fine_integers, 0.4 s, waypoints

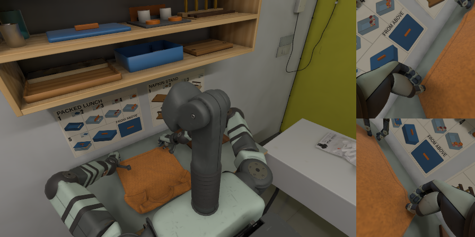R 653 -162 20, 35 14 -93, 87 32 38, 13, tips 13 26 105, 18 52 105, 3 52 105, -11 53 102. L 680 100 19, 35 -12 -93, -87 32 -37, 13, tips 13 -26 105, 18 -52 105, 4 -52 106, -11 -53 102. Base. Camera -167 189 800, 72 -42 -55, -53 -84 -6
65326,-16177,2029,16510,23776,4747,1333,1283,2638,10453,1778,5237,10536,345,5226,10507,-1067,5295,10209,67978,10034,1916,-16536,23593,-4502,1317,1250,-2646,10472,1760,-5226,10523,357,-5221,10574,-1071,-5251,10200,0,0,0

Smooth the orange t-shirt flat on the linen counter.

66005,-16167,1637,16511,23781,4744,1357,1270,2613,10458,1777,5236,10547,346,5186,10442,-1069,5368,10211,68345,10096,1669,-16531,23593,-4504,1307,1250,-2618,10477,1756,-5169,10532,359,-5214,10577,-1072,-5282,10200,1,-15,0
